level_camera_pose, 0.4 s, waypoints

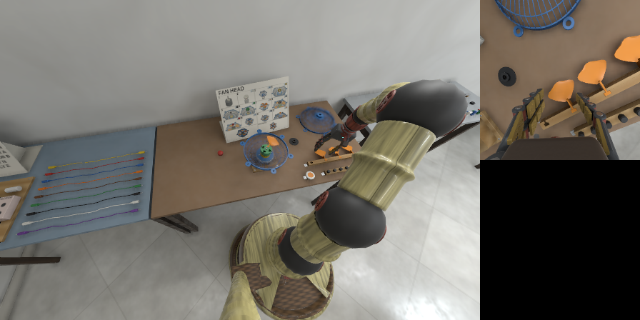R 469 738 510, -14 99 6, 93 15 -33, 71. Base. Camera 792, 0 86 51, 100 0 0
R617684378486599506593515467071 B500500500

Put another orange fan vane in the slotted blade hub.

R617692377
